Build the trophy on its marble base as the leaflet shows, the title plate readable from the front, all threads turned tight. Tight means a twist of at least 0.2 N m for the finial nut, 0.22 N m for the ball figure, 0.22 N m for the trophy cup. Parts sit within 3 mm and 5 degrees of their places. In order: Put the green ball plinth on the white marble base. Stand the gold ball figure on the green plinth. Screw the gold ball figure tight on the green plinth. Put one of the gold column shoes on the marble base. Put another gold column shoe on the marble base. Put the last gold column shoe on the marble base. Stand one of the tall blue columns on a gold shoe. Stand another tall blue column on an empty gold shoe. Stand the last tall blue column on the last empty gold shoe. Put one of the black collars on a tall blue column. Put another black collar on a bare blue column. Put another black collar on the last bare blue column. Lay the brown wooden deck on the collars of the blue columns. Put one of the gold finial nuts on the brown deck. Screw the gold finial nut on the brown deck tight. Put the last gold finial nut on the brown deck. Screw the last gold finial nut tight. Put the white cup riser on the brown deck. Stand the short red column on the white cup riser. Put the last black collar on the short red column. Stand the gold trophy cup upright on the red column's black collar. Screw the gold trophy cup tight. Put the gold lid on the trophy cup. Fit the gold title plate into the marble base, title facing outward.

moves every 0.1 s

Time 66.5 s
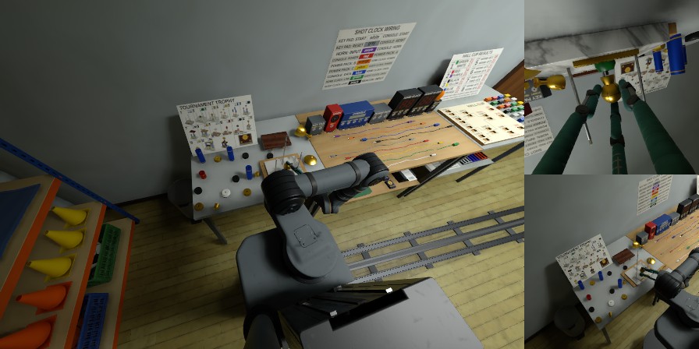C556 R534689388452525584430546446041e583613330 E483556

R500505500
R501506500499500500500
hold
R500500500500500500500
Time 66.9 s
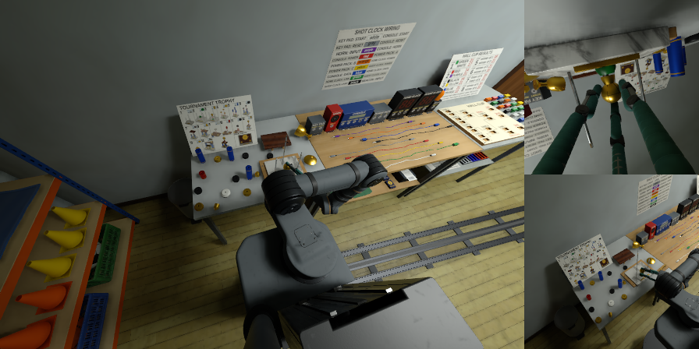C556 R534690388451524584430546446041e583615330 E483556

hold
hold
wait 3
R500500500499500500512
hold
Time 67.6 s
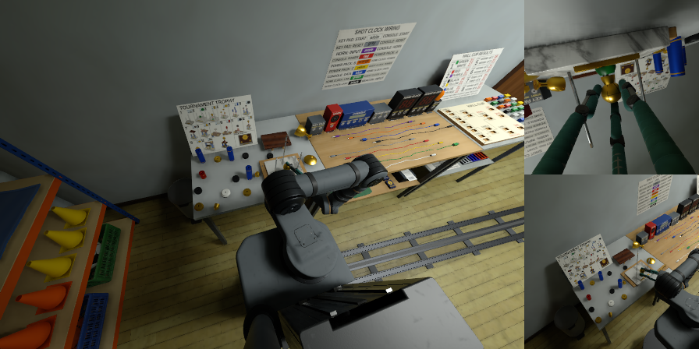C556 R534690388451525584430546446042e583615330 E483556

hold
hold
hold
Re506502502
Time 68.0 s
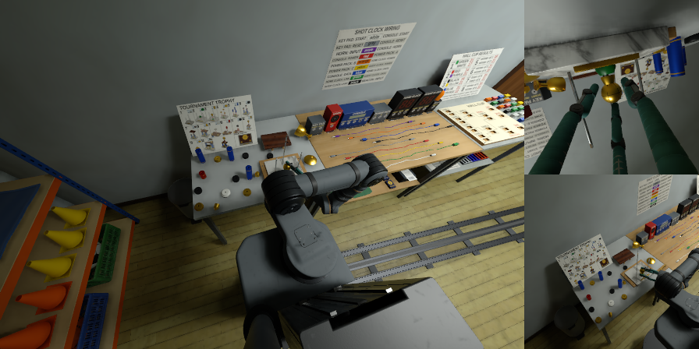C556 R534690388451525584430546445053e583614330 E483556

Re515505505
Re522507506
Re522508507
Re520509507
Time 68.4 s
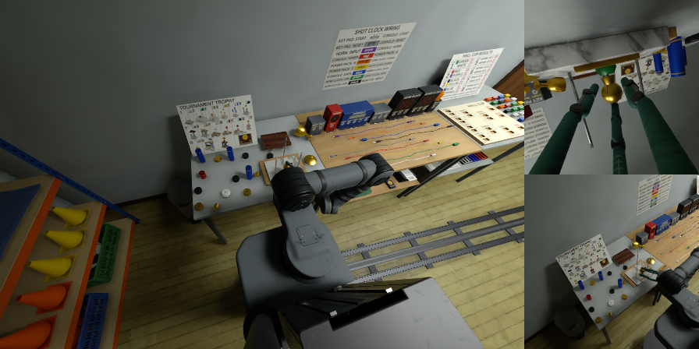C556 R534691388451525584430546445053e591617333 E483556

Re521510509
Re518510509
Re515511509
Re515512512
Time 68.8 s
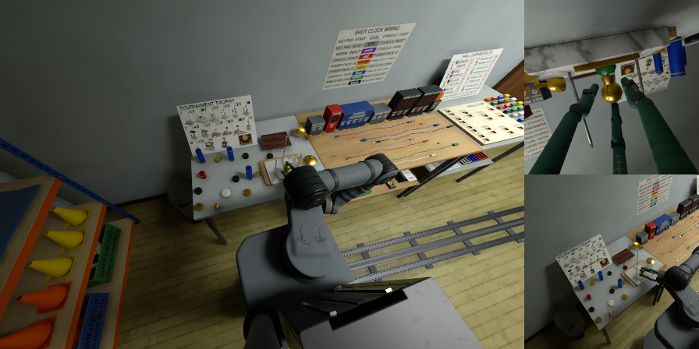C556 R534691388451525584430546445053e598622337 E483556

Re513511513
Re509511513
Re506510513
Re504509514
